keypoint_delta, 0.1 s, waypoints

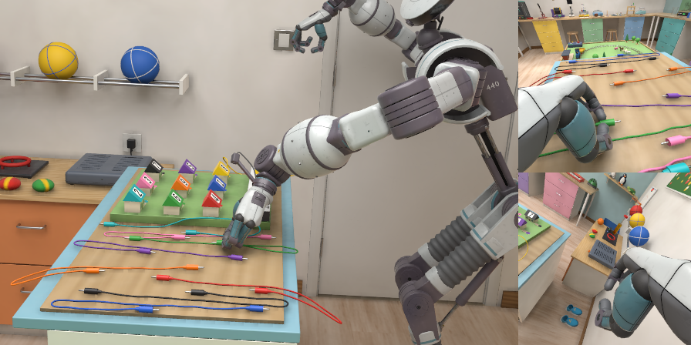R 196 287 2583, 0 100 -1, -99 1 10, 8, tips 24 38 133, 27 78 136, 8 54 93. L -56 669 1597, -49 87 -3, -8 -1 100, 0, tips 24 -44 133, 27 -70 135, 8 -55 81. Base. Camera 688, 1 28 96, 100 -5 0

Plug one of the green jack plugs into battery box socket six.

R499500500496500501505500500t500501499i500500500m500500499 L499455500501501499502501499t501497499i501503499m500500499 B500500500
